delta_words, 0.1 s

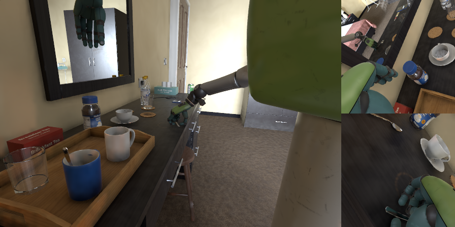R 43 328 885, -6 99 11, -99 -5 -15, 12, tips 17 28 106, 18 67 108, 6 44 74, -10 40 66, -21 39 60. L -233 -54 594, 0 100 0, 54 0 -84, 96, tips 15 12 123, 21 -106 124, 4 -106 125, -13 -107 122, -28 -104 102. Camera 324, 1 28 96, 100 -3 0

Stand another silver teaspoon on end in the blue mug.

R left 1 down 5 tipaway 0t500500500i499500501m500500500r500500499l500500500 L right 0
